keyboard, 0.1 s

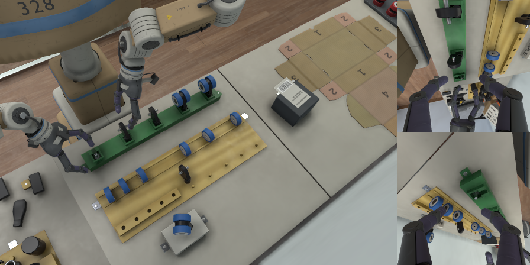R -253 854 357, 54 84 -5, 3 4 100, 69, tips 0 -43 146, 0 42 147. L -148 797 463, -19 91 -37, 58 -20 -79, 61, tips 0 39 146, 0 -39 147. Base. Camera 942, 8 88 47, 100 -9 0

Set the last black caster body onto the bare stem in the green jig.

R> a2 r1 s7 k1 q3 j1 L> d19 s12 q1
